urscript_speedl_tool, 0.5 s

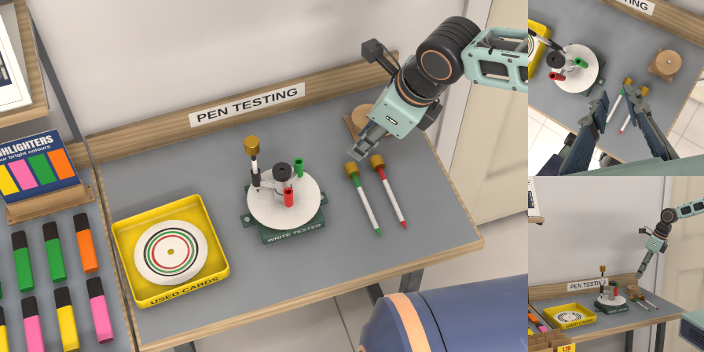R 104 1009 737, -32 93 19, 51 0 86, 28. Base. Camera 1159, -5 83 56, 100 6 0

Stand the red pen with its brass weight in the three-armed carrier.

speedl(in_tool([-0.033, 0.027, 0.033, -0.12, -0.50, 0.47]), a=5)
rq_move(203)
set_base([0.000, 0.000, 0.000])
